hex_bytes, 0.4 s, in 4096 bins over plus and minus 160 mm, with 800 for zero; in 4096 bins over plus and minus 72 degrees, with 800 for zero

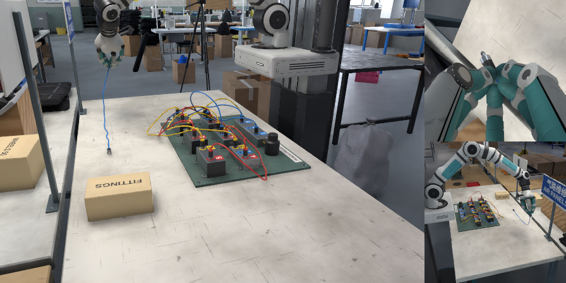R -406 225 1344, -20 82 54, -15 52 -84, 6, tips 0 -11 147, 12 -4 148, 7 8 147, -7 9 147, -12 -4 148. Base. Camera 437, 0 39 92, 100 0 0

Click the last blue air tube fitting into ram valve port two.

BE5AB352877F8019AEFFF8008008008008008008008008008118067FA800800800800800800
